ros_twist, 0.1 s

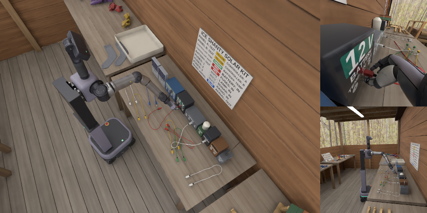R 552 -497 850, 61 -23 -76, -34 -94 0, 13, tips 12 22 104, 13 57 105, 6 37 59, -8 34 53. Base. Camera -205 -1005 2340, 37 36 -86, 71 -71 1

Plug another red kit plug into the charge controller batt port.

twist: {linear: {x: -0.009, y: 0.000, z: 0.017}, angular: {x: 0.00, y: 0.00, z: 0.00}}
gripper: {position: 0.014}
thumb: {thumb_x: -0.002, thumb_y: -0.020, thumb_z: -0.001}
index: {index_x: 0.000, index_y: 0.020, index_z: 0.000}
middle: {middle_x: 0.000, middle_y: 0.000, middle_z: 0.000}
ring: {ring_x: 0.000, ring_y: 0.000, ring_z: 0.000}
cmd_vel: {linear: {x: 0.000, y: 0.000}, angular: {z: 0.00}}
